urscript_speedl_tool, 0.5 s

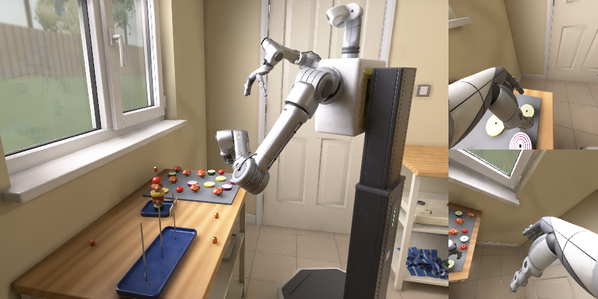R 165 107 1566, 0 100 0, -73 0 69, 104, tips 9 -10 133, 25 112 135, 7 113 135, -11 113 131. L 61 464 1408, 40 91 14, 33 0 -94, 39, tips 12 -13 134, 16 -88 135, 6 -47 80, -11 -43 71. Base. Camera 536, 0 26 97, 100 1 0

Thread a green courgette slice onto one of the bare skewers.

speedl(in_tool([0.000, 0.000, 0.000, 0.00, 0.00, 0.00]), a=5) # right
rq_move(0) # right
set_thumb([0.000, 0.000, 0.000]) # right
set_index([0.000, 0.000, 0.000]) # right
set_middle([0.000, 0.000, 0.000]) # right
set_ring([0.000, 0.000, 0.000]) # right
speedl(in_tool([-0.032, 0.000, 0.069, 0.00, 0.00, 0.00]), a=5) # left
rq_move(180) # left
set_thumb([0.001, -0.007, 0.000]) # left
set_index([0.000, 0.018, 0.000]) # left
set_middle([0.000, 0.000, 0.000]) # left
set_ring([0.000, 0.000, 0.000]) # left
set_base([0.000, 0.000, 0.000])
